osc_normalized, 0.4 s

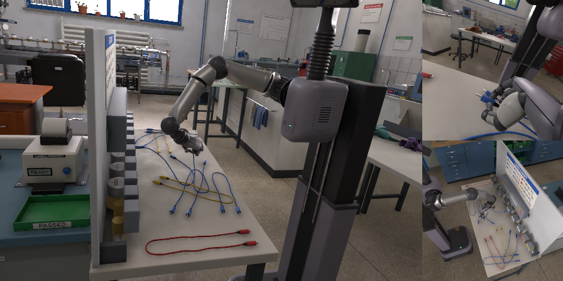R 405 -218 899, -11 -52 -85, -98 21 0, 2, tips 15 28 90, 16 46 92, 6 38 52, -8 36 47. Base. Camera 676 892 1352, -28 -90 -32, -96 26 10

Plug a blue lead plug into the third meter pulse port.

[-0.125, 0.022, 0.119, 0.012, 0.000, 0.180, 1.00, 0.000, 0.005, -0.007, 0.000, 0.000, 0.000, 0.000, 0.000, 0.000, 0.000, 0.000, 0.000, 0.000, 0.000, 0.000]
